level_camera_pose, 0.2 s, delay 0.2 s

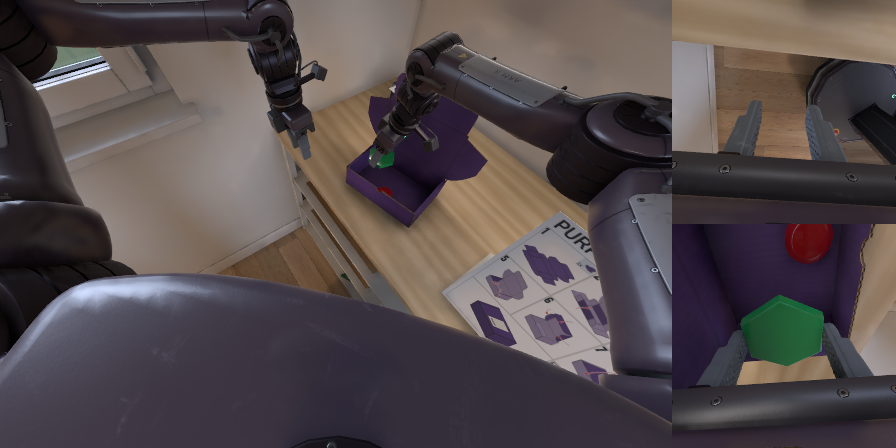R 131 514 491, -18 97 16, -68 0 -73, 69. L -86 438 440, 10 99 -3, 57 -8 -82, 40. Base. Camera 630, 0 89 47, 100 0 0
R533628373482597516432500427069 L479610360510599497557492418040 B500500500

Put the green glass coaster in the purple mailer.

R534643374482597516432500427065
